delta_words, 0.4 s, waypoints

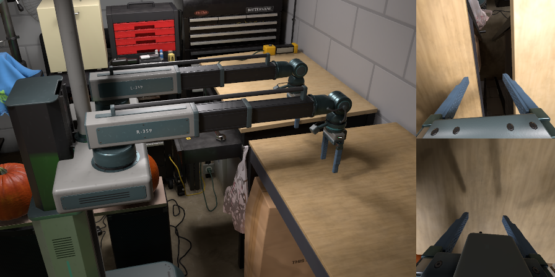R 426 814 1223, 0 100 0, 22 0 -98, 80. L 353 814 1555, 0 100 0, -22 0 98, 80. Camera 1073, -1 50 87, 100 1 0

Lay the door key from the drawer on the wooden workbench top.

R left 9 near 2 tipaway 0 L left 17 away 11 cw 2 close 40
